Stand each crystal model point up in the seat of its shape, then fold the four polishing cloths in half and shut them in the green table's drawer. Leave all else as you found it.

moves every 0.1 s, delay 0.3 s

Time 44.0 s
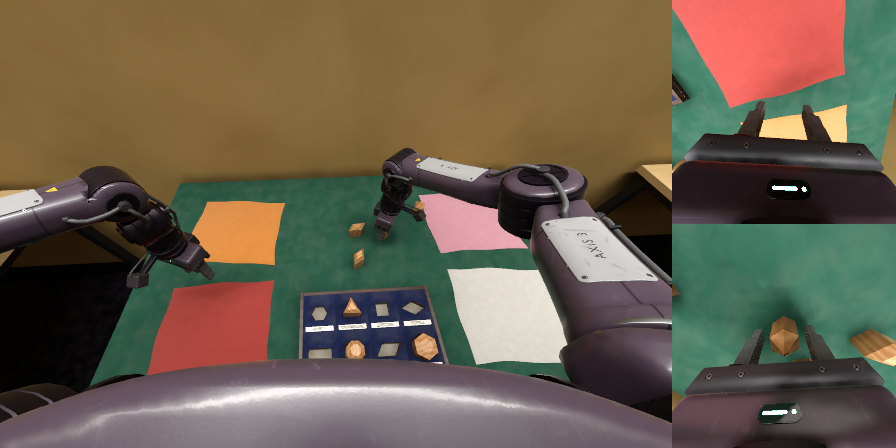C554 R541672364500600500452500412059e575567308 L413644315500600500405500530052e372547260 E500554

hold
R501499499501500500495
hold
R501499498500500500495
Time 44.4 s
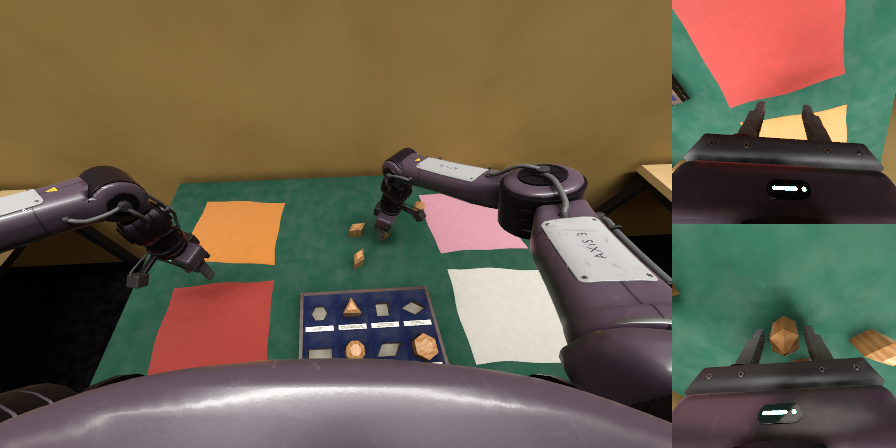C554 R541672364500600500452500412054e575567308 L413644315500600500405500530052e372547260 E500554

hold
R501499499500500500495
hold
R501500498500500500495
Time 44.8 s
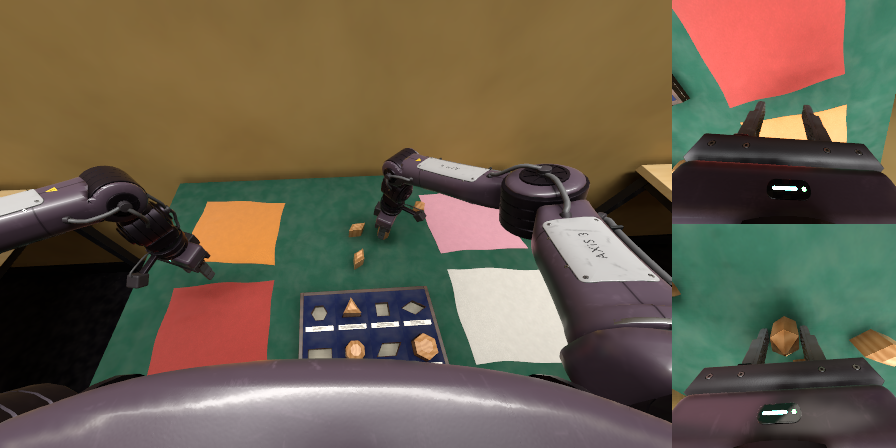C554 R541672364500600500452500412044e575567307 L413644315500600500405500530052e372547260 E500554

hold
R501500498500500500495
hold
R501500498500500500495
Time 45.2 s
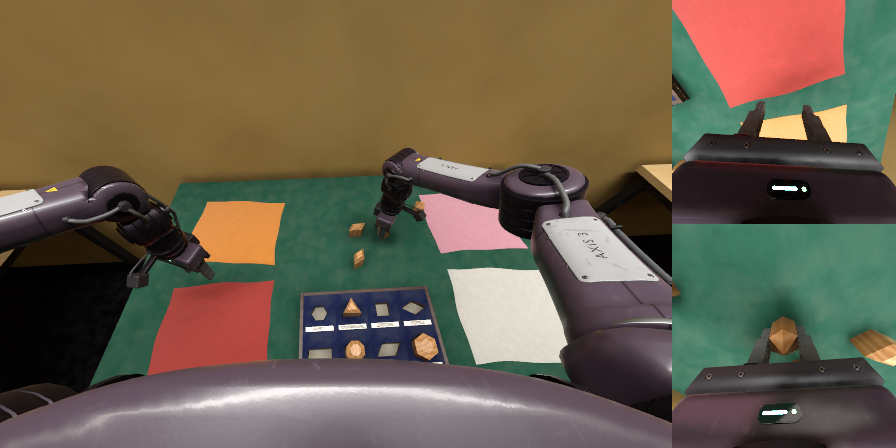C554 R541672364500600500452500412034e575567308 L413644315500600500405500530052e372547260 E500554

R501500498500500500504
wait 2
R501492499
R501482499
R500468499e506481502
R500460497
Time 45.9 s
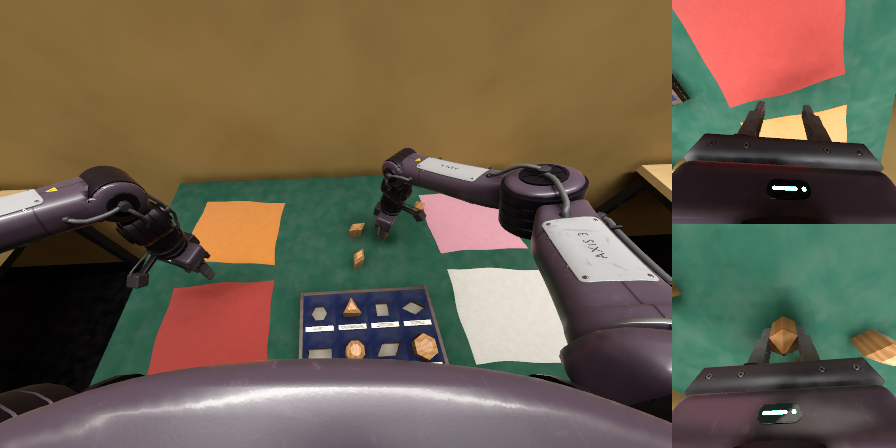C554 R541672364501600500452500412034e575567307 L413644315500600500405500530052e372547260 E500554

R498459494500499500500
R494464489500498500500
R486474480500496500500e506484499
R479485470499494500500e501484501
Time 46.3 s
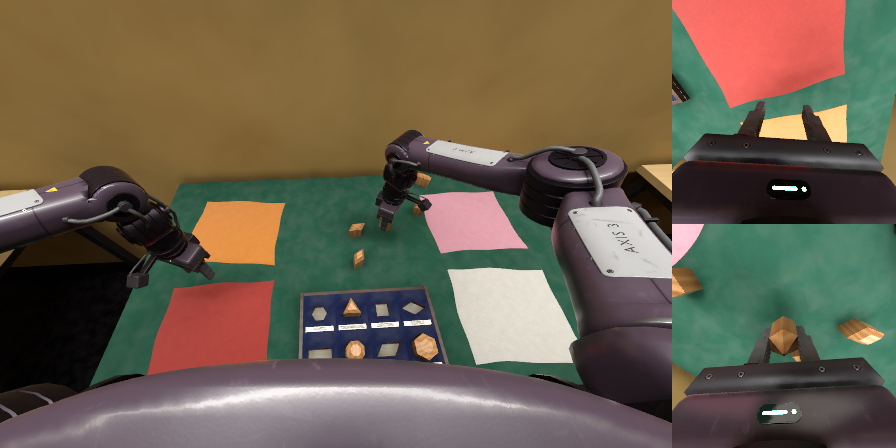C554 R541658364501600501452501412034e579560307 L413644314500600500405500530052e372547260 E500554

R474494464499492500500e499491500
R472498461500491500500e498497501
R471500460500491500500e495501502
R471499460499491501500e493502503
